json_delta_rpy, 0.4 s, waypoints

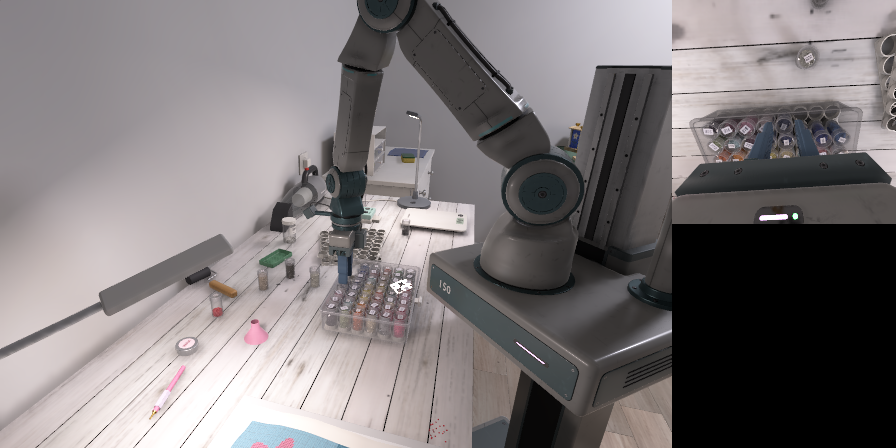R 272 -296 817, 1 1 -100, -62 -78 -1, 31. Base. Camera 612 454 1276, -36 -85 -37, -92 39 0

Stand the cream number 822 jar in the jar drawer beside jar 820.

{"arm": {"position": {"x": 12.9, "y": -24.1, "z": 23.6}}}
